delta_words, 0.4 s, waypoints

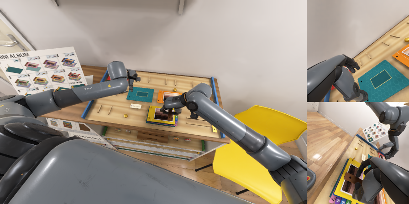R 90 563 304, 0 100 -1, -95 1 32, 6, tips 17 29 108, 25 59 109, 6 45 63, -14 42 57. L -124 530 487, 1 100 0, -13 0 -99, 67, tips 17 -5 124, 27 -88 125, 6 -89 125, -16 -89 121. Base. Head 19 56. Camera 645, 0 83 56, 100 0 0

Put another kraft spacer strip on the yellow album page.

R left 93 down 2 away 16 tipaway 1 close 6t501507497i499492496m500500500r500499501 L away 1 tipaway 1 open 1t500500500i501500500m500501500r500500500 B500500500 E501500
